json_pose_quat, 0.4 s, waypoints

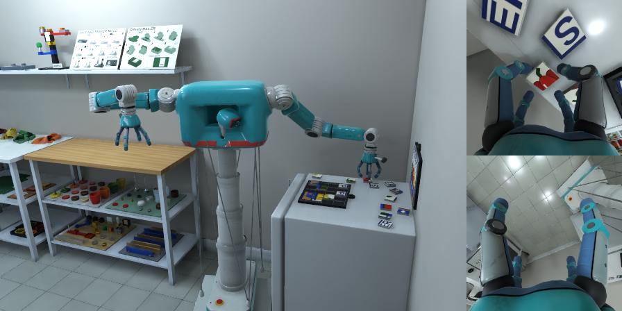R 335 -349 334, 0 0 -100, 0 100 0, 126, tips 0 -73 123, 72 0 123, 0 72 123, -72 0 123. L -83 726 36, 2 0 -100, 99 -12 2, 56, tips 0 35 123, 35 0 123, 0 -35 123, -34 0 123. Base. Camera 1764 307 756, -94 -15 -31, -14 99 -4
{"right": {"position": [0.335, -0.349, 0.334], "rotation": [0.000, 0.000, -1.000, 0.000], "gripper": 0.126, "thumb": [0.000, -0.073, 0.123], "index": [0.072, 0.000, 0.123], "middle": [0.000, 0.072, 0.123], "ring": [-0.072, 0.000, 0.123]}, "left": {"position": [-0.083, 0.726, 0.036], "rotation": [0.006, 0.749, 0.662, 0.005], "gripper": 0.056, "thumb": [0.000, 0.035, 0.123], "index": [0.035, 0.000, 0.123], "middle": [0.000, -0.035, 0.123], "ring": [-0.034, 0.000, 0.123]}, "base": [0.000, 0.000, 0.000]}

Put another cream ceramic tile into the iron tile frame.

{"right": {"position": [0.334, -0.349, 0.334]}, "left": {"position": [-0.087, 0.727, 0.033], "rotation": [0.006, 0.746, 0.666, 0.005], "gripper": 0.055, "thumb": [0.000, 0.034, 0.123]}}
